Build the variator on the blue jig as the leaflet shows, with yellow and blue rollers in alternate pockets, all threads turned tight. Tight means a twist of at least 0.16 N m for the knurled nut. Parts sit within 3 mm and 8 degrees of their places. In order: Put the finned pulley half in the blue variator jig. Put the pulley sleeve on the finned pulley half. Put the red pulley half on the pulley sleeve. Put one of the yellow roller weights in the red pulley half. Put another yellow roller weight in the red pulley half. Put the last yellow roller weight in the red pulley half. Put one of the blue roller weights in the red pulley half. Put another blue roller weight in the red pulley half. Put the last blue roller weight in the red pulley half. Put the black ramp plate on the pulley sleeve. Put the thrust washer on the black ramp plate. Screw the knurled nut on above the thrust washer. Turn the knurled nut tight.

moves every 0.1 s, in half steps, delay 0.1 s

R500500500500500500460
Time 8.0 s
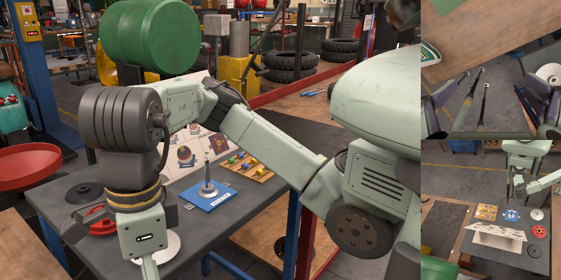C524 R479591328500600500461500592120e502553413

R498494515500506506460
R493484538502516514460
R491484566503524524460
R488496587502528527460
R485510601500528527460
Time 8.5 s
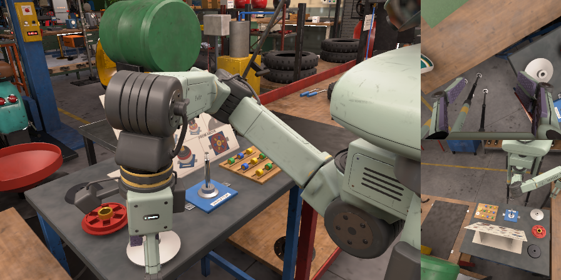C524 R478588338487599502473495596095e508551419

R483516605500528527460e574528582
R485518601498526525500
R484520604497526527500
R484522604497526527500
R486524603495526528500
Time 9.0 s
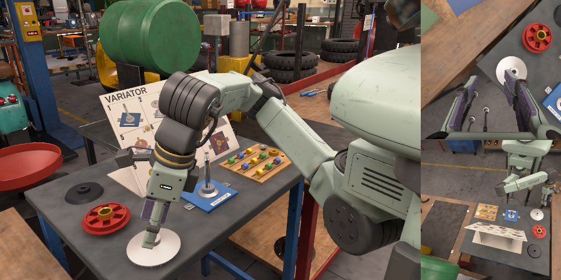C524 R473594368462592506502494600050e534560443

R487528588494524527500e583558552
R490532567494520524500e567558540
R494526542496514517500e542540521
R497510518
hold
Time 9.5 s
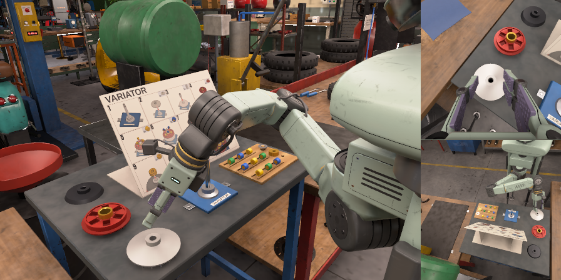C524 R471600384448585509518500598050e549572452

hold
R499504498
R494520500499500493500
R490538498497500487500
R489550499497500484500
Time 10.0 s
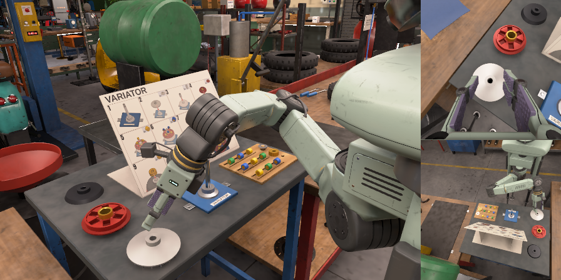C524 R470604384452587509518500598050e547573452

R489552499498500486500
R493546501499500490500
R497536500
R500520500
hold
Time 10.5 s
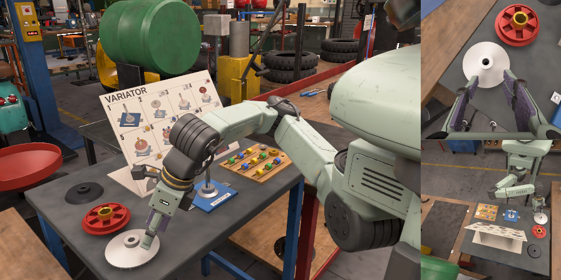C524 R468614384459591508518500598050e545576452

R500500500
hold
R500496500
R500478500
R500458500
R500448500
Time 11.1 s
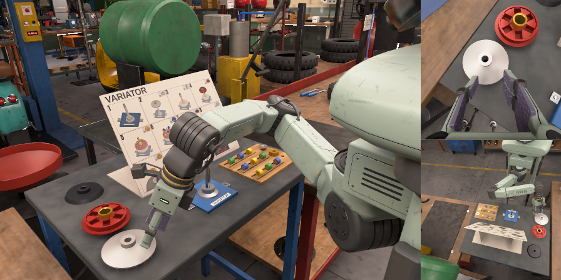C524 R468610384458591508518500598050e545574451

R502452499
R500468500
hold
hold
hold
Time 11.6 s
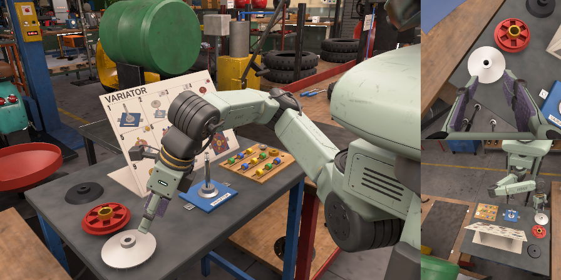C524 R468603384458591508518500598050e545570450

R500500500
R497498500
R486488499500498500500
R469482498e474498491
R448502495500496500500
R435532496
R449548497500498500500
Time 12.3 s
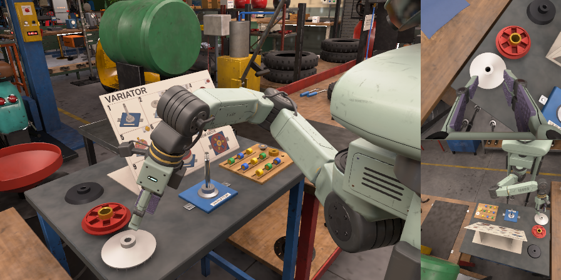C524 R460602383459591507516500599050e537571448

R475548498498498501500
R492544499
R497536500
R502522499
R502508499
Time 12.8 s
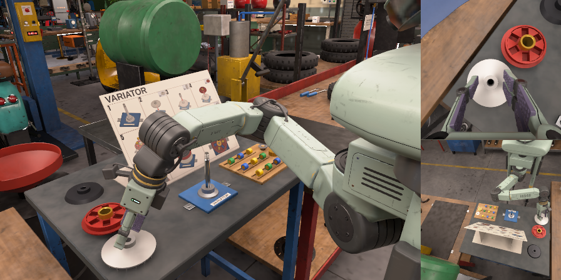C524 R455614383458591506515500599050e536576449

hold
hold
R500500500500500500469
hold
hold
hold
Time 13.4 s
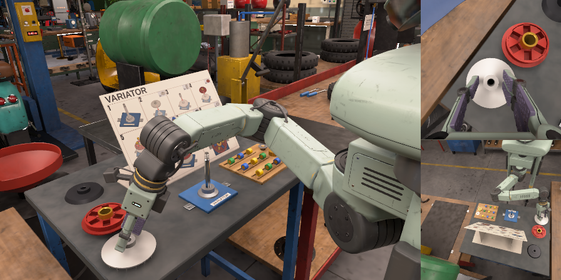C524 R455614383458591506515500599041e536576449

hold
hold
hold
hold
R500484500
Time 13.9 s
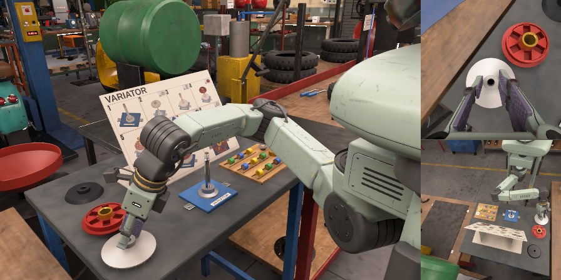C524 R455614383458591506515500599031e536576449

R500456500
R508430512500506500500
R523416530502516499500
R541418550500524497500
R552428566499526498500e559476513
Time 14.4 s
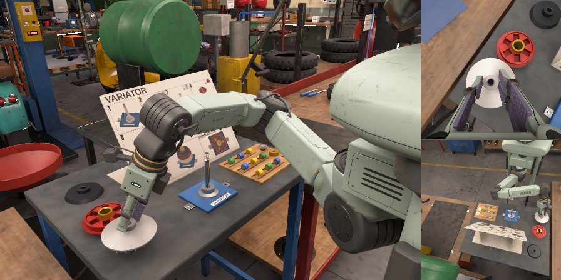C524 R458599387460591509522500598031e541567448

R559444573499524498500
R561452579502522499500e590474515
R563454578502522499500e599462507
R564454579502522499500e597474505
R564458579500522500500
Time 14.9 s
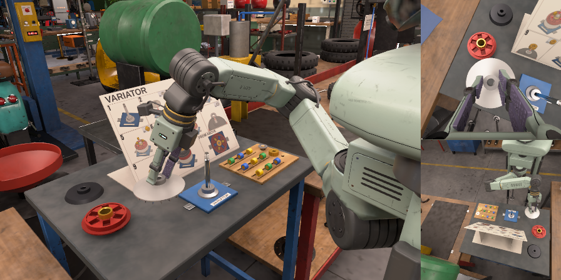C524 R473586404463591516540500592031e559562451

R564458582500524500500
R564460579500524500500e594476487
R567462583503526500500e598474481
R559480573503524500500e578492485
R546508558501524502500e559514494
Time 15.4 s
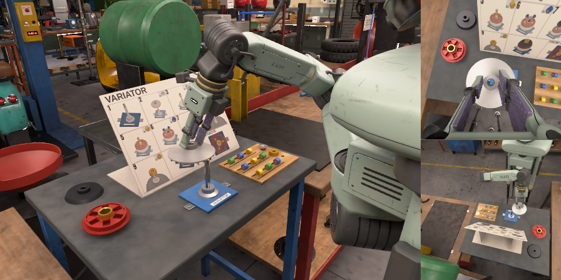C524 R492575427467591525560500580031e586559448

R530520540501520502500
R516512518
hold
hold
hold
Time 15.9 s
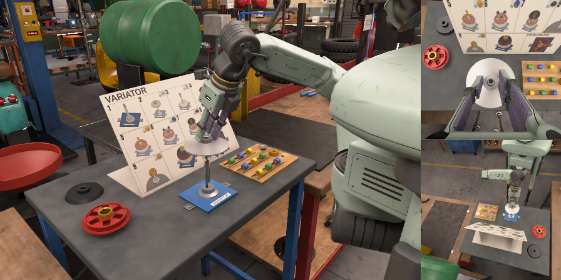C524 R497578434469591529568500573031e591561448

R500514500
R500530500
R500538500
R500540500
R500550500
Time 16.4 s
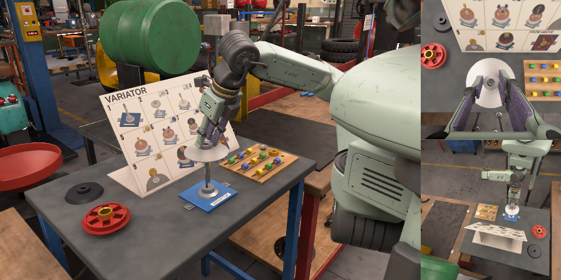C524 R497584434469591529568500573031e593564449

R500562500
R500572500
R500576500
R500562500e507538508
R500544500
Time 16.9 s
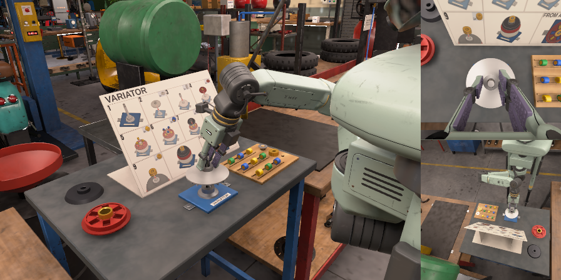C524 R497602434469590529568500573031e596574450

R500522500
hold
hold
R500500500500500500510
hold
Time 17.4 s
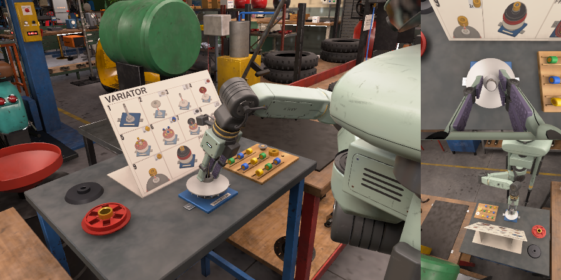C524 R497606434469591529568500573031e596576451

hold
hold
R500496500
R500472500
R500440500500498500500
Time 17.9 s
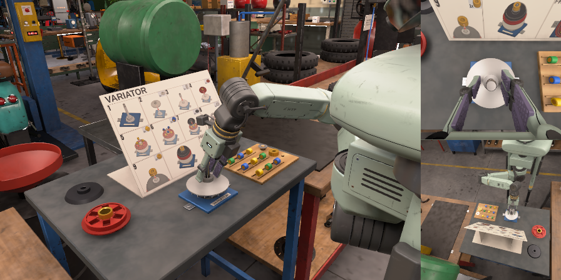C524 R497606434469591529568500573042e595574451

R501412502501496502500
R504400507503496503500
R509394516503496503500e519438476
R517402528501494504500e529446472
R532436552501494504500
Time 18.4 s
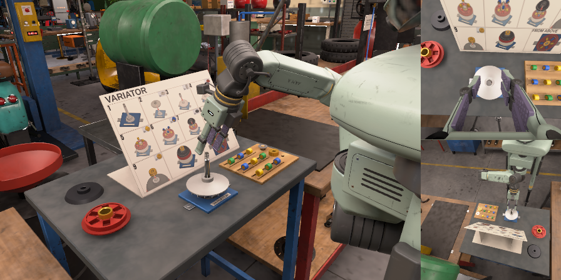C524 R498581436466589529566500575042e598561446

R544476575503496503500
R551510589503496503500
R553522592503496503500e569540479
R556526592503496503500e570536474
R557526593503496503500e558544478
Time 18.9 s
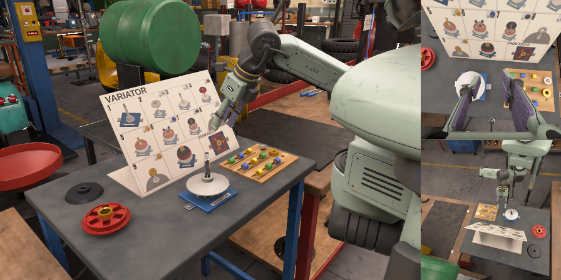C524 R511579457462588529562501578042e614571442

R556528592503496503500
R555528590503496503500
R556528592
R553526592504496502500
R555528593504496502500
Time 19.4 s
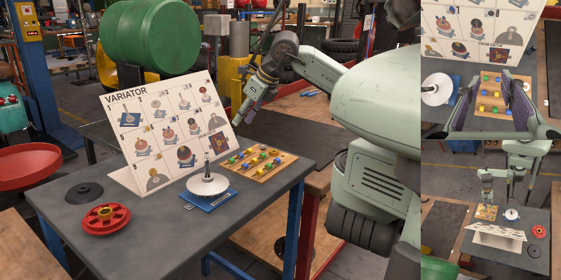C524 R526586481459586529559501581042e623584438

R552528590503496503500
R547528594503498503500
R537530598503496503500
R517532599504496502500
R497536600505496503500
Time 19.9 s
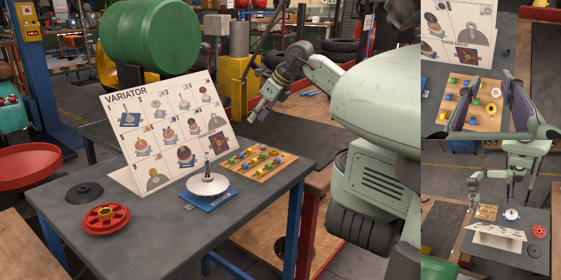C524 R538593506455585528555502583042e622590439

R468536591505496503500
R446534584505496503500
R432528568505496503500
R428524552
R451512529
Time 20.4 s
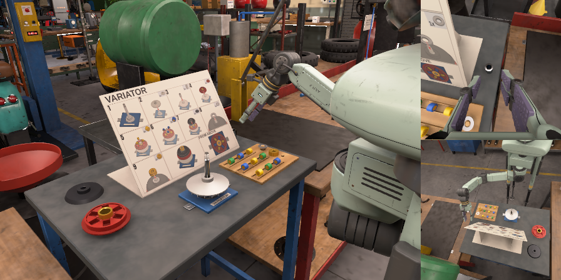C524 R527602528451583528551501586042e607592448

R479502510503500500500
hold
R497498497501500502500
R496502498501500502495
R487522498
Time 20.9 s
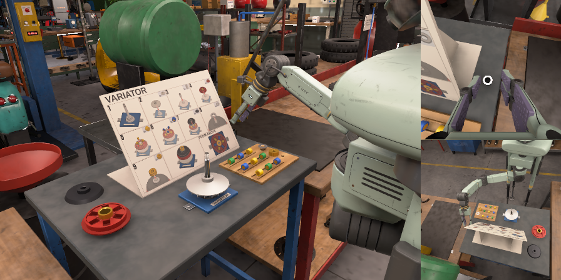C524 R523604530451582529551500586042e605592449

R479542497
R480552499e497534500
R490548498e499536498
R496528498
hold
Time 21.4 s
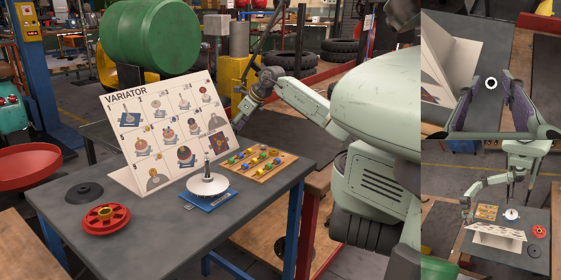C524 R520614530451582530551500586038e605599449

hold
hold
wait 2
R500500500500500500475
hold
hold
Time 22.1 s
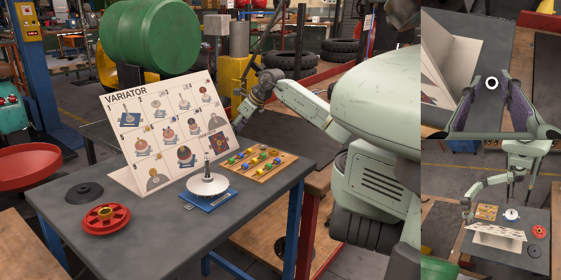C524 R519614530451582530551500586030e605599449

hold
hold
hold
hold
hold
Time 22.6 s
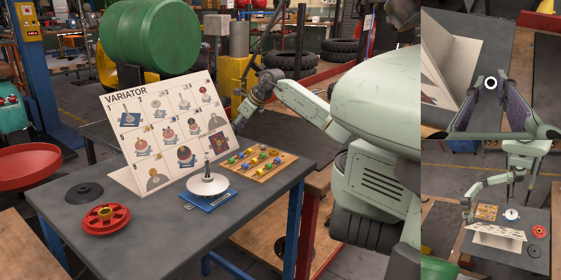C524 R519614530451582530551500586023e605599449

R503484500500502500500
R507456496
R524434482500502500500
R551430461500504500500
R569440442500506500500
